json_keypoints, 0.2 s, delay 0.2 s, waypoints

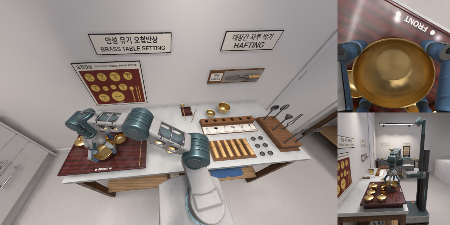R 366 516 138, 0 0 -100, 33 94 0, 117, tips 0 -70 158, 69 0 158, 0 67 158, -67 0 158. Base. Camera 20 156 781, 69 -7 -72, -9 -100 0
{"arm": {"points": [365.7, 516.1, 257.9, 343.1, 450.8, 138.2, 388.3, 580.5, 137.7], "thumb": [0.0, -69.5, 157.7], "index": [69.0, 0.0, 157.9], "middle": [0.0, 66.8, 158.2], "ring": [-67.2, 0.0, 158.1]}, "base": [0.0, 0.0, 0.000]}

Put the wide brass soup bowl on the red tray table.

{"arm": {"points": [349.2, 533.0, 224.5, 329.7, 475.4, 104.4, 368.8, 591.4, 104.7], "thumb": [0.0, -64.6, 157.9], "index": [60.1, 0.0, 157.9], "middle": [1.0, 58.9, 158.3], "ring": [-59.4, 0.0, 158.2]}}
